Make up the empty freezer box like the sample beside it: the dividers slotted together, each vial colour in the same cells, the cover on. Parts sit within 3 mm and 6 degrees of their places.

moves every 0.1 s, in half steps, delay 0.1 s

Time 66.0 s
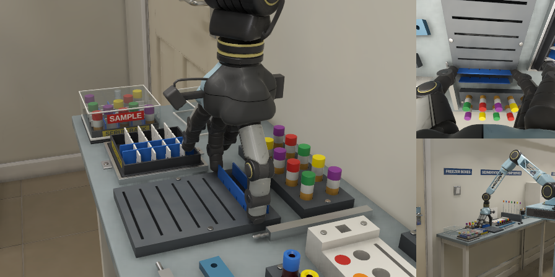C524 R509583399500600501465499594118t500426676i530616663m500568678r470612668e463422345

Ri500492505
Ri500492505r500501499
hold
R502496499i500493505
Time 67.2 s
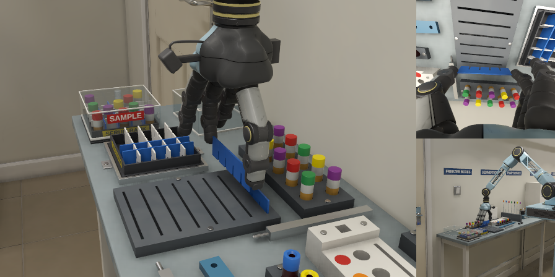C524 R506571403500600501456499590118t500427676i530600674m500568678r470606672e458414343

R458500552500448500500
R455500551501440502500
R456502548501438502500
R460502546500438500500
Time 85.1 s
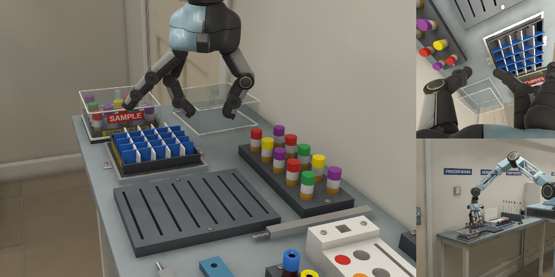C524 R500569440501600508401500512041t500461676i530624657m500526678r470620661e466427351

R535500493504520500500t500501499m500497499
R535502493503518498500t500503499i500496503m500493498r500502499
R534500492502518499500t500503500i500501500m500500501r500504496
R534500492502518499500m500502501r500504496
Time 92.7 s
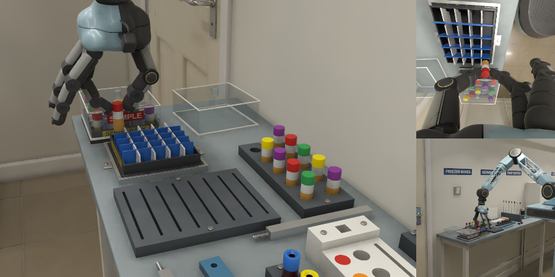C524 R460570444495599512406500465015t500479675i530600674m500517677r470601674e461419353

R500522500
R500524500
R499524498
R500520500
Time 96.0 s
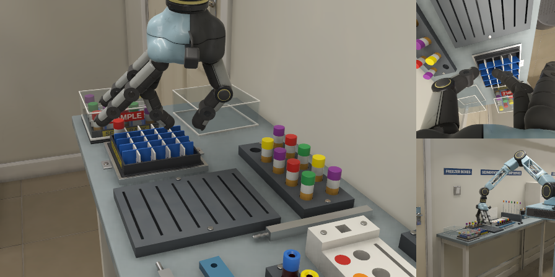C524 R494568422495599515400496499027t500474676i530623659m500524678r470623658e465424330

R585500447499532503500
R585500447498530501500
R585500447501528502500
R585500447501526502500e510526465
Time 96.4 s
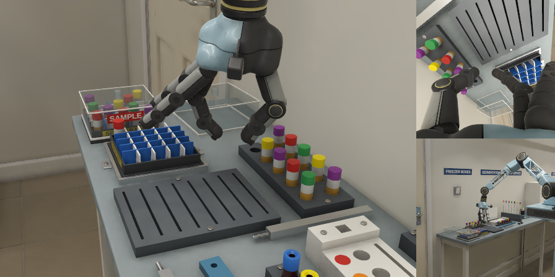C524 R511568412496599515402493519027t500474676i530623659m500524678r470623658e466427325

R585500444499526503500
R581502451498522501500r500502498
R570504457500518500500
R553512467500512500500
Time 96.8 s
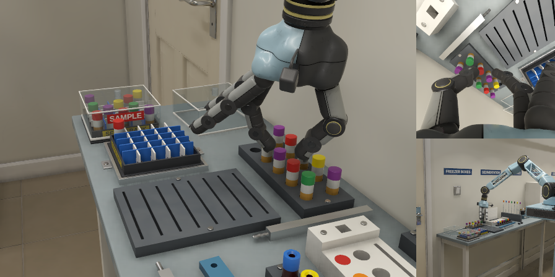C524 R529569401497599516407491536027t500474676i530623659m500524678r470623658e469433318

R532526479
R516534491
R503530498
R500524500
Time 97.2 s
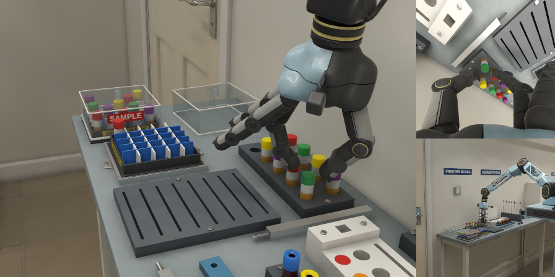C524 R535575397497599516409491540027t500474676i530623659m500524678r470623659e472440317

R498520501
R500514500
hold
R500500500
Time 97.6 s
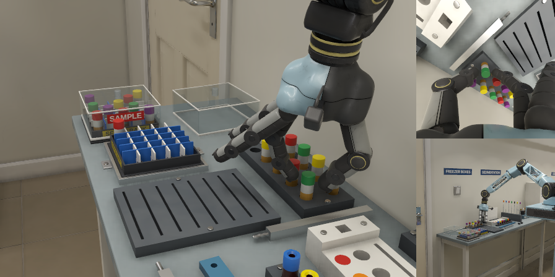C524 R535578397498599516409491540027t500474676i530623659m500524678r470623659e472441318

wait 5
R500498500500502500500t500503500i500502498m500497500r500502498
Rt500504500m500496500
Rm500496500
Rt500504500m500496500
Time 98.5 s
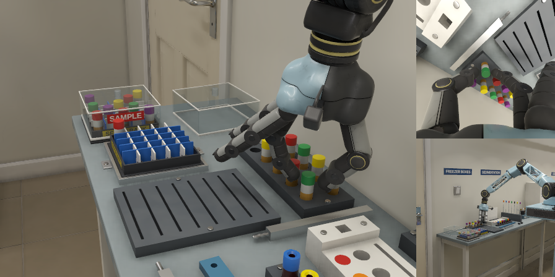C524 R535578397498599516409491541022t500476675i530622659m500521678r470622659e472441318

Rt500504500m500496500
R500496500t500504500m500496500
R500488500t500502500i500502498m500497499r500502498
R500474500t500503498i500498502m500493497r500498502
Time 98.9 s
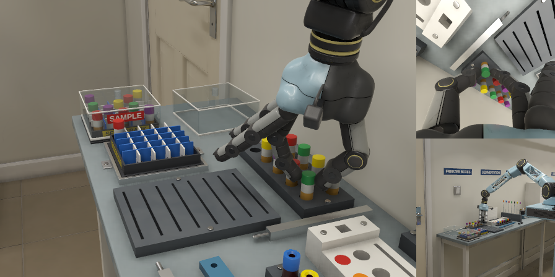C524 R535577397498599516409491541016t500479676i530622660m500519678r470622660e472440318

R500456500i500494505r500494505
R498440501t500505499i500493505m500492498r500493506
R495438503t500505499i500494505m500493498r500494505
R489446509500498500500i500496503r500496503e483472491
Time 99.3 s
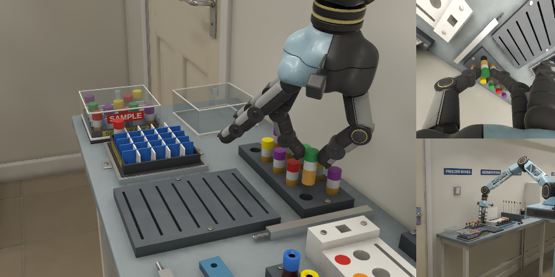C524 R535567397498599516409492541015t500479675i530613666m500517678r470616665e470435317

R470468524500492500500r500497502
R451488540500486500500
R433498557500480500500
R421498564501474502500
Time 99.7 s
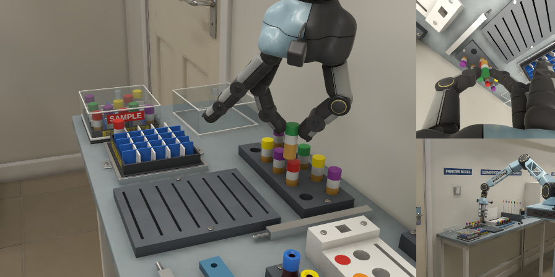C524 R527561404497599516406492534015t500479676i530610669m500517678r470609670e467430317

R418498566501470502500
R419500567500468500500r500503498
R417500568498464501500
R417500568499464503500
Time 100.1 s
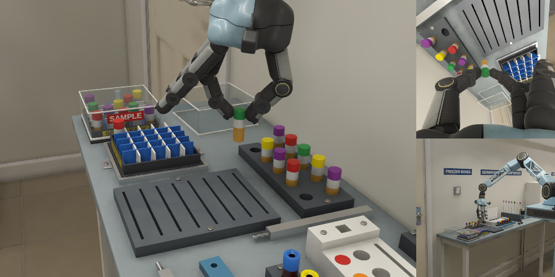C524 R509561418494599515401492511015t500479676i530610669m500517678r470609670e466427324

R419500567501464502500
R418500566500464500500e505504536
R417498568500466500500
R419500567501470502500
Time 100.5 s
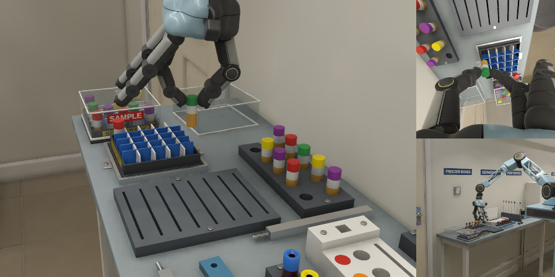C524 R488561435489599512402492480015t500479676i530610669m500517678r470611668e466427336

R423500563501474502500
R429502557501480502500
R448510542500488500500
R468522525500494500500
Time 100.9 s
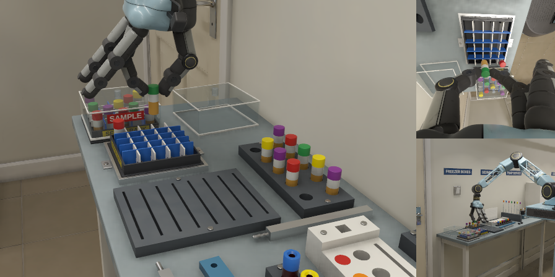C524 R473562447487599510407491466015t500479676i530610669m500517678r470611668e466427346

R488526511
R497524502501498502500
R499514498
hold
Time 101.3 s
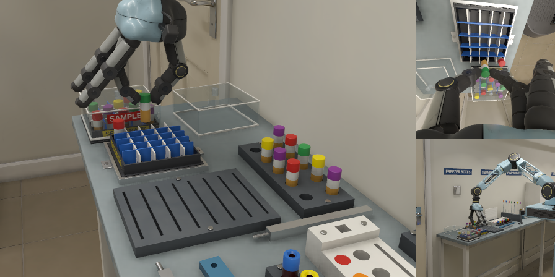C524 R472567448487599510407491464015t500479676i530610669m500517678r470611668e468430349

hold
R502500499
hold
R500500500
hold
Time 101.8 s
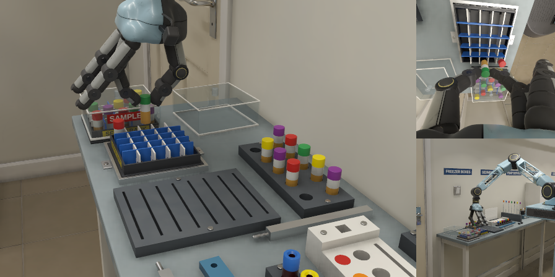C524 R472567448487599510407491464015t500479676i530610669m500517678r470611668e468430349

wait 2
R500506500
R500510500
R502514499
R502514499
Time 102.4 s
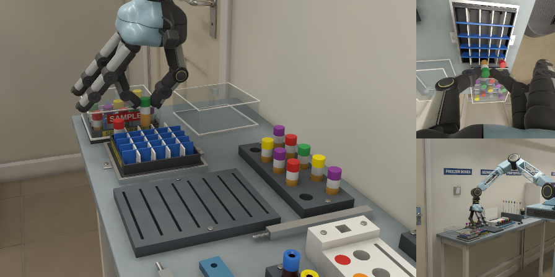C524 R472569448486599510407491464015t500479676i530610669m500517678r470611668e468431349

R500518500
R499522503
R499524503
R500524500
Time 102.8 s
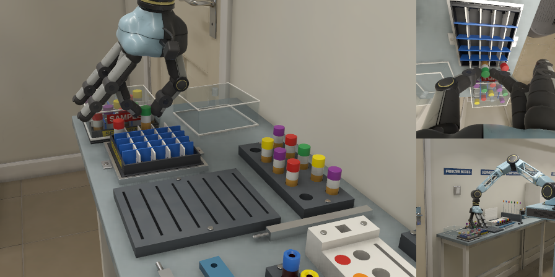C524 R472573448486599510407491464015t500479676i530610669m500517678r470611668e469433350

R501520497
R500514500
R500506500
hold
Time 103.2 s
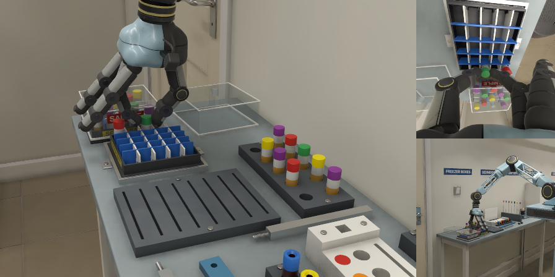C524 R472577448486599510407491464015t500479676i530610669m500517678r470611668e470436352

hold
hold
Rt500504499i500501500m500495499
R500498500t500501500m500498500
Rt500499500m500501500
